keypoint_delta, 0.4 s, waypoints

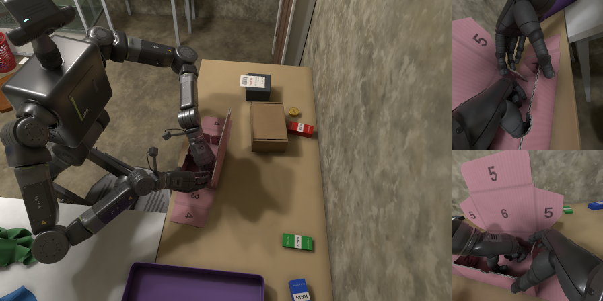R -110 984 612, 26 69 67, 96 -8 -28, 96, tips 16 -11 123, 22 100 126, 10 101 125, -14 100 120, -28 97 106. L -89 1054 667, 1 100 -1, -46 1 89, 16, tips 17 -25 107, 17 -70 108, 6 -44 74, -10 -41 66, -21 -39 60. Base. Camera 1053, 1 81 59, 100 -1 0

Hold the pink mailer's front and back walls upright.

R505514498508494499480505507t499504501i499499499m495500500r502496501l500499501 L499513499493498510498501501t500501500i498492506r500500499l500500500 B500500500
